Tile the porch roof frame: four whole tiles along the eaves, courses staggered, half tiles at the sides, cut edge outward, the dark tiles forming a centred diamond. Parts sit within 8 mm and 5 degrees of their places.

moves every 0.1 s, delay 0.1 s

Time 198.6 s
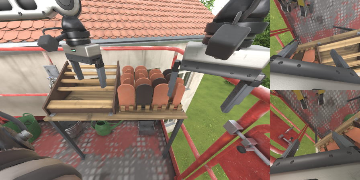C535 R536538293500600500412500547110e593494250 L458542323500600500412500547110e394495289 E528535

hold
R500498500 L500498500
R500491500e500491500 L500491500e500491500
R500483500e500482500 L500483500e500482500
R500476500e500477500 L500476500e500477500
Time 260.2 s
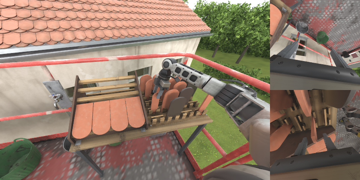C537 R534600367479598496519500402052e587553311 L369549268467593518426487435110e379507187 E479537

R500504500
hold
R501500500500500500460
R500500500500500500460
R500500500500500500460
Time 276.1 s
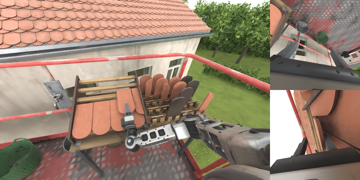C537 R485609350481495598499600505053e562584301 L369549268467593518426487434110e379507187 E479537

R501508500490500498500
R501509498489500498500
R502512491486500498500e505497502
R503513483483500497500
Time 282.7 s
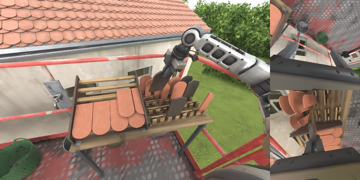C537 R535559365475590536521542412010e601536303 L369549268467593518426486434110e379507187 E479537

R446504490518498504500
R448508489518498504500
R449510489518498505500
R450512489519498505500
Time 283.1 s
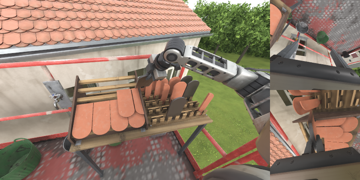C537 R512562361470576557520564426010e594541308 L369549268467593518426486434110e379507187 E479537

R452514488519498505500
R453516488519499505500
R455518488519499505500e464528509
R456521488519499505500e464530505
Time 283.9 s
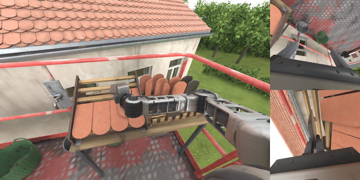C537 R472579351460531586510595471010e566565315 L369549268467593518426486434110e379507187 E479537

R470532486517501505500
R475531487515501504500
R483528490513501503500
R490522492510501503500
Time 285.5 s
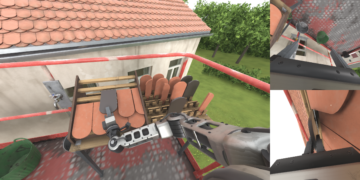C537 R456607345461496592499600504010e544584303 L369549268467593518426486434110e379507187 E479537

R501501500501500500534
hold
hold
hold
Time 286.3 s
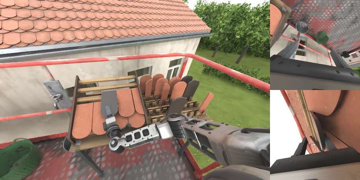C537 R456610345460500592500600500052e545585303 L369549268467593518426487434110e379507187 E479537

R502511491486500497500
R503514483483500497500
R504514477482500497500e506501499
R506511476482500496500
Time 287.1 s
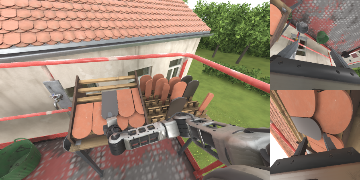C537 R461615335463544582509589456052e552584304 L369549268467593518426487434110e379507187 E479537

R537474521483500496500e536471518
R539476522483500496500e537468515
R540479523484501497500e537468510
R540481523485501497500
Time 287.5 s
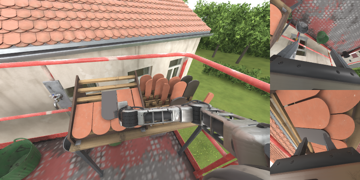C537 R476604342466564569513576436052e567572310 L369548268467593518426487435110e379507187 E479537

R541483524485500497500
R541484525485500497500
R542485525485500498500
R543486524486500498500
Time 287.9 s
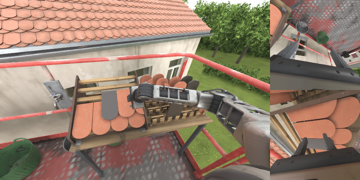C537 R492597351469577555515561423052e581560311 L369549268467593518426487435110e379507187 E479537

R544488524486501498500
R544489524486501498500
R544490523487500498500
R545491522488500498500
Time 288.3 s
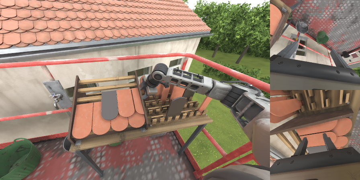C537 R513591363472589536516541410052e590551309 L369549268467593518426487434110e379507187 E479537

R546492522488500497500
R546493522488500497500
R546494521489500498500
R547495520490500498500
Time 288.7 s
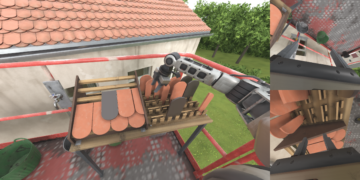C537 R532587373475595519517524404052e593547309 L369549268467593518426487434110e379507187 E479537

R549495519490500498500
R548495519491500498500
R545497517492500497500
R541499513493501497500
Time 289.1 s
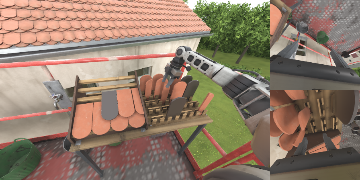C537 R550585380476597506518510402052e589543312 L369549268467593518426487434110e379507187 E479537

R533501509495501498500
R524502506497500498500
R512502503
hold
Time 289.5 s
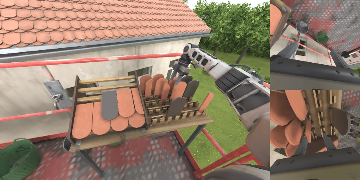C537 R567584385479598497518500402052e583540316 L369549268467593518426487434110e379507187 E479537

hold
B501500500
B509500501
B524500503
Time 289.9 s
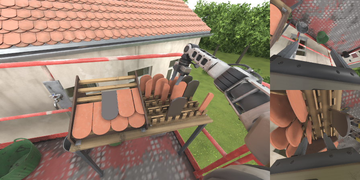C537 R568585386480598497518500402052e583540316 L369549268467593518426487434110e379507187 E479537

R500501502 B540500504
B549500505
B549500505
B541500505
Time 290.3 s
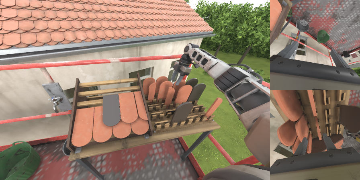C537 R568585386480598497518500402052e583540316 L369549268467593518426487435110e379507187 E479537

B526500503
R500499499 B510500501
hold
hold
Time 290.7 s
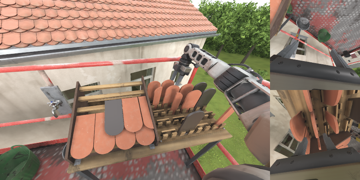C538 R568585385480598496518500402052e583540315 L369549268467593518426486435110e379507186 E479537

hold
hold
hold
hold
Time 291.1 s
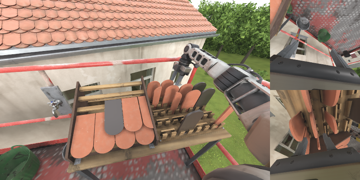C537 R568585386480598497518500402052e583540316 L369549268467593518426486434110e379507187 E479537

R500512500
R500525500
R500531500
R499529500
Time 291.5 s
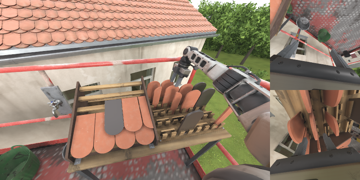C537 R568590386480598497518500402052e583542316 L369549268467593518426487434110e379507187 E479537

R499524500
R500518500
R500510500
hold
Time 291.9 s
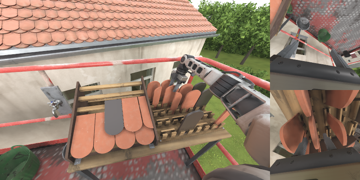C537 R568600386480598496518500402052e582546315 L369549268467593518426487434110e379507187 E479537

hold
R501500500500500500460
R501500500500500500460
R500500500500500500460
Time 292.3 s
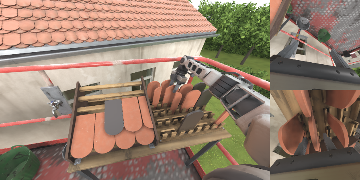C537 R568601386480598497518500402051e582547315 L369549268467593518426487434110e379507187 E479537

R500500500500500500481
R500500500
hold
R500498500
R500489500
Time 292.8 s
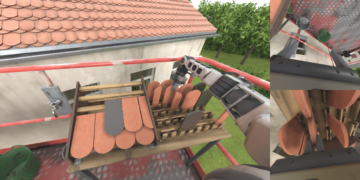C537 R568601386480598496518500402010e582547315 L369549268467593518426487434110e379507187 E479537

R500477500
R500466500
R499458500501500501500
R498454500506501500500
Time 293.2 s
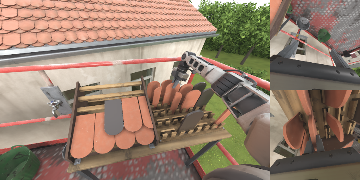C537 R568593385480598496518500402010e583544315 L369549268467593518426486434110e379507187 E479537

R496451498512501499500
R493450494515501499500e530489483
R487449491515501498500e525487484
R479452488516500497500
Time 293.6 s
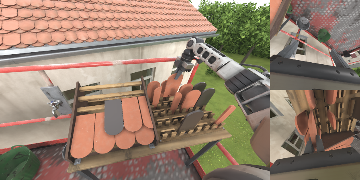C537 R566573385481598511516514402010e592539311 L369549268467593518426486434110e379507187 E479537

R472456486517499497500
R466463483518498498500
R461469481518498499500
R456478478518497500500
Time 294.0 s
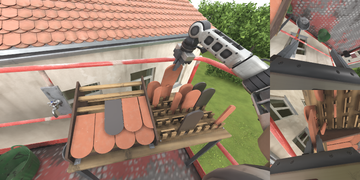C537 R557557380486594531518534407010e599535305 L369549268467593518426486434110e379507187 E479537

R453484478517496500500
R452491477516496501500
R450496477516495502500
R451502477515495502500
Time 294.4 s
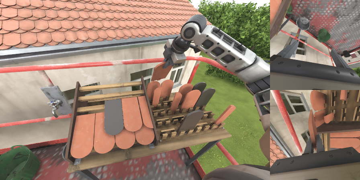C537 R539548371485583554521556420010e599536305 L369549268467593518426486434110e379507187 E479537

R452505477514496502500
R452508477513496503500e482509513
R452510477513496504500e478511514
R454512477513496504500e475515514
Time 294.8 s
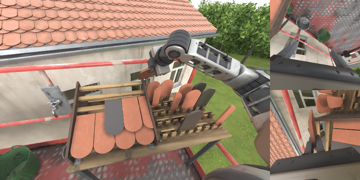C537 R515551360478567571524574437010e593540310 L369549268467593518426486434110e379507187 E479537

R455515477513496504500e469519514
R455517477512497504500e465521514
R455518477512497504500
R457518477512497504500
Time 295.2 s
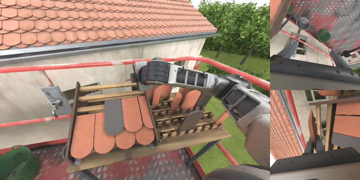C537 R495558350471552580522585452010e580548316 L369549268467593518426486435110e379507187 E479537

R458520477512497505500
R459521477511497505500
R460522476511498505500
R461523476511498505500e459524494
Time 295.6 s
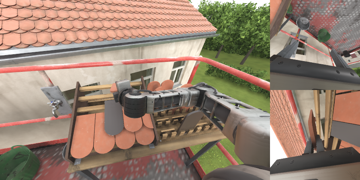C537 R477568341465537586518593467010e563559318 L369549268467593518426486434110e379507187 E479537

R461525476511499506500e460522492
R462525476511499506500
R464526475511499505500
R465528474510499505500
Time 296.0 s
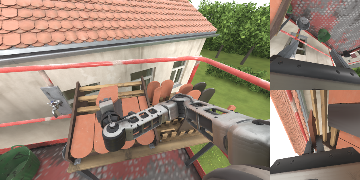C537 R460579330462521590511598482010e545570314 L369549268467593518426486434110e379507187 E479537

R467528474510500506500
R470527475510501505500e465518476
R474526477509501504500e468515475
R481522481507501504500e476512477
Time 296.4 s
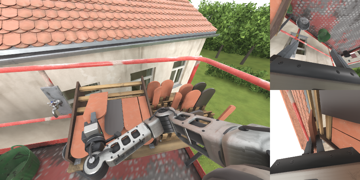C537 R446591320461505592504600496010e529579304 L369549268467593518426486434110e379507187 E479537

R488518486505501503500
R494510492
hold
hold
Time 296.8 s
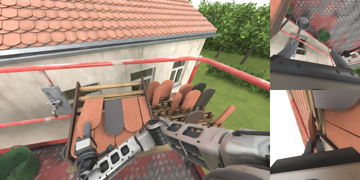C537 R440600313463498593500600502010e522583296 L369549268467593518426486434110e379507187 E479537

hold
hold
R498506503503500501500
R497514506504500501500
R498517505504500501500
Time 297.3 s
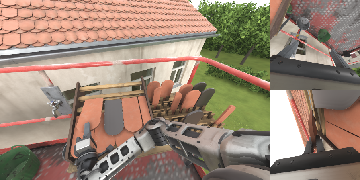C537 R440600313463499593500600501010e521584296 L369549268467593518426487435110e379507187 E479537

R500514503
R502511500
R503508499501500500540
R503504499501500500540
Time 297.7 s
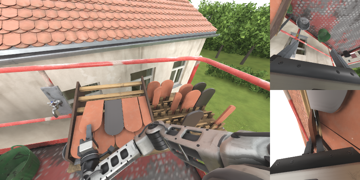C537 R439607315463496593499600504010e521586293 L369549268467593518426487434110e379507187 E479537

R502501500501500500534
hold
R500500500
hold
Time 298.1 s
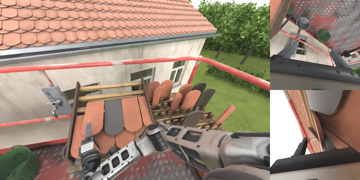C537 R440608315462495593499600505052e522586293 L369549268467593518426487434110e379507187 E479537

hold
R500503500496500499500
R500507500492500498500
R500509500490500498500
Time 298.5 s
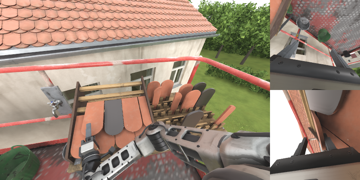C537 R440609315462497593499600503052e522586293 L369549268467593518426487434110e379507187 E479537

R500509498489500498500
R501511491486500497500e503501501
R503513483483500497500
R504513477481500497500
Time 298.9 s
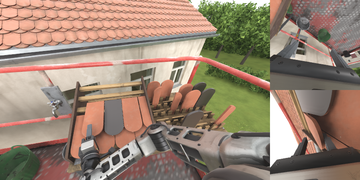C537 R440613314463514592503599486052e523587293 L369549268467593518426487435110e379507187 E479537

R506511476481500497500
R510500485483499497500
R516488498485499497500
R526478511484500498500
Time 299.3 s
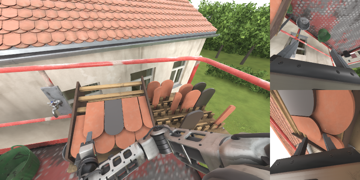C537 R442617306463537585506593463052e526589292 L369549268467593518426487434110e379507187 E479537

R534474519482500498500e535489525
R539474524482500498500e540486526
R541477525483500498500e543485522
R542479526484500498500e545484518
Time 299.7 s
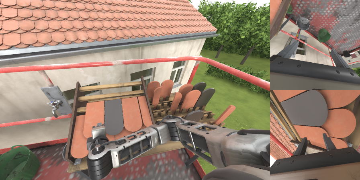C537 R456607312465561571510578438052e541585302 L369549268467593518426487435110e379507187 E479537

R542481527485499499500e547482514
R543483528485499499500e549480511
R544485528486499499500e549478506
R544486527486499499500e548476502
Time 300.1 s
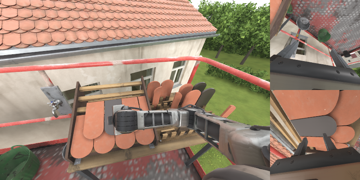C537 R474598323465576555512562422052e561577308 L369549268467593518426487435110e379507187 E479537

R545488527486499499500e547475498
R546489527487499499500e545474495
R546490526488499500500
R546491525488499500500
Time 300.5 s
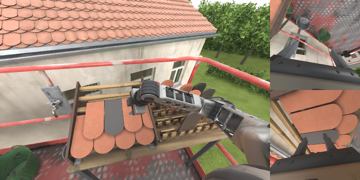C537 R494592335465586538514545412052e581567307 L369549268467593518426487435110e379507187 E479537

R547492525488499500500
R548494525489499500500
R549495524490499501500
R549495523490499501500
